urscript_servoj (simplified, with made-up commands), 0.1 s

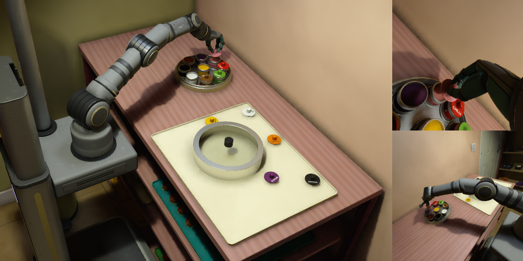R joints -19 62 18 44 -51 39 50, 692 263 93, 17 0 -98, 98 4 17, 9, tips 14 27 104, 18 48 106, 4 49 105. Torso joints 524. Base. Camera -244 -1098 1141, 40 62 -67, 86 -50 5
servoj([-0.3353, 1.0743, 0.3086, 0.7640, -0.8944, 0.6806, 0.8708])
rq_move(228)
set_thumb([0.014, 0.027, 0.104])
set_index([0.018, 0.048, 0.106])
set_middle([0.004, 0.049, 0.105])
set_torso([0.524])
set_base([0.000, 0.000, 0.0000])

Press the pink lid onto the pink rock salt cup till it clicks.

servoj([-0.3382, 1.1289, 0.3316, 0.6806, -0.8810, 0.6869, 0.8134])
rq_move(255)
set_thumb([0.015, 0.037, 0.102])
set_index([0.017, 0.041, 0.104])
set_middle([0.003, 0.045, 0.104])
set_base([0.000, 0.000, -0.0004])
